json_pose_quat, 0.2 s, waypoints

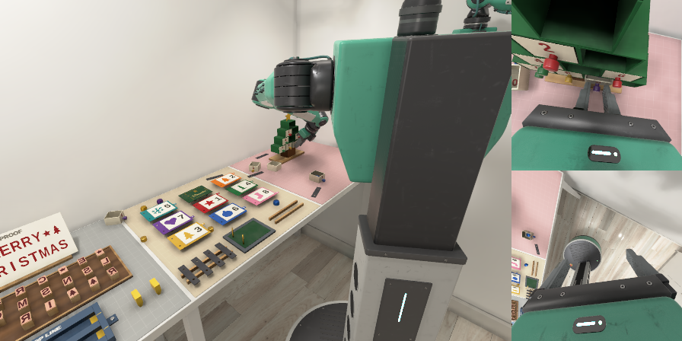R 492 -304 1244, 0 0 -100, 0 -100 0, 110. L 767 278 848, 32 49 -81, 83 -56 0, 24. Base. Camera -631 201 1366, 88 20 -43, 20 -98 -6
{"right": {"position": [0.492, -0.304, 1.244], "rotation": [0.001, -1.000, 0.000, 0.001], "gripper": 0.110}, "left": {"position": [0.767, 0.278, 0.848], "rotation": [0.147, -0.839, -0.448, -0.272], "gripper": 0.024}, "base": [0.000, 0.000, 0.000]}

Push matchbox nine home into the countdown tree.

{"left": {"position": [0.771, 0.285, 0.849], "rotation": [0.147, -0.839, -0.447, -0.272]}}
